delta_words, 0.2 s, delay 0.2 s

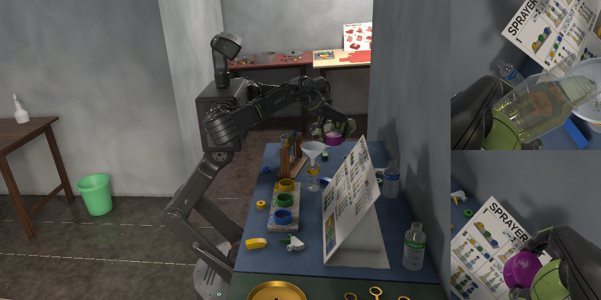R 308 525 1171, 1 100 0, 100 -1 1, 47, tips 15 16 124, 24 78 125, 6 79 125, -10 43 56, -22 42 51. L 372 638 1442, -11 99 -8, -61 0 80, 25, tips 15 -14 123, 23 -60 127, 6 -48 124, -12 -57 120, -27 -74 109. Base. Camera 1642, -5 41 91, 99 11 0

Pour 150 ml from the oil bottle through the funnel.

R right 0 close 14t503541486i498478495m500478493r500500500l500500500 L right 1 up 1 tipright 1 close 15t504461491i495529488m500508496r500502499l500501500 B500500500
